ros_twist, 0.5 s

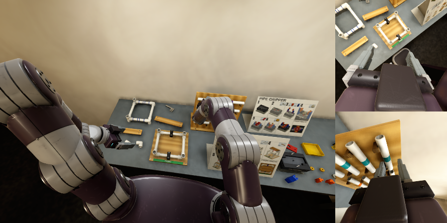R 692 -179 300, 90 -33 -28, 29 0 96, 36. L 307 248 388, 42 -44 -79, -72 -69 0, 94. Base. Camera 19 11 984, 62 8 -78, 13 -99 0

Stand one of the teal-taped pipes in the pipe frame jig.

right_twist: {linear: {x: 0.000, y: 0.001, z: -0.012}, angular: {x: 0.00, y: 0.00, z: 0.00}}
right_gripper: {position: 0.036}
left_twist: {linear: {x: 0.000, y: 0.000, z: 0.000}, angular: {x: 0.00, y: 0.00, z: 0.00}}
left_gripper: {position: 0.094}
cmd_vel: {linear: {x: 0.000, y: 0.000}, angular: {z: 0.000}}
